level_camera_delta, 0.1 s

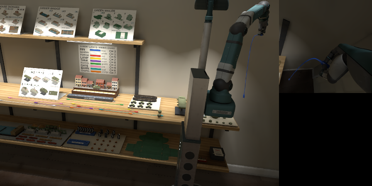R 923 120 1665, 4 100 3, 73 -5 68, 0, tips 18 35 106, 19 56 108, 6 45 62. Base. Camera 822, 1 35 94, 100 -4 0

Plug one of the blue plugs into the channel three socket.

R500500500500500500499t501509496i502490493m500500500 B500500500
